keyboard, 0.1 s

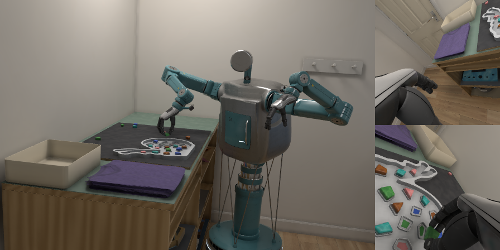R -86 473 2012, -1 100 2, -92 0 -40, 19, tips 15 29 125, 24 62 126, 7 63 125. L 401 327 1637, 0 100 0, 79 0 62, 96, tips 15 12 123, 21 -106 124, 4 -106 125. Base. Camera 1406, 1 21 98, 100 -5 0

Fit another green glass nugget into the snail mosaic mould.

R> d3 f2 s8 q3 x15
